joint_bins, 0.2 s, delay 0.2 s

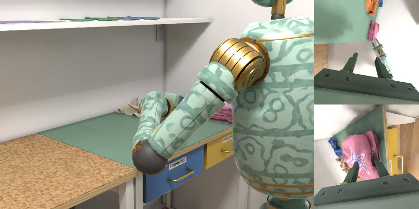R joints 89 96 -114 107 51 -21 138, 452 -529 872, 70 -1 -71, -71 -1 -70, 46. L joints 38 29 -48 111 98 -55 62, 427 -38 944, 9 -94 -33, 0 -33 94, 51. Torso joints 306. Base. Camera -367 1055 1312, 63 -74 -24, -76 -64 0

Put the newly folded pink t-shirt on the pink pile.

122 135 146 135 166 109 103 94 128 128 128 128 128 128 128 119 128 128 128 128
